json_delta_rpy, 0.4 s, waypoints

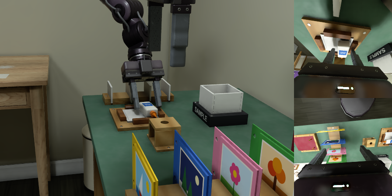R 419 -253 257, 0 0 -100, 0 100 0, 110. L 491 110 41, 3 -58 -82, 100 6 0, 52. Base. Camera 253 -773 355, 24 92 -31, 97 -25 3

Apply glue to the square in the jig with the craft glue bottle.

{"right": {"position": {"x": -0.6, "y": 0.3, "z": -0.5}}, "left": {"position": {"x": -1.2, "y": 0.3, "z": -1.7}, "grip": 0.26}}
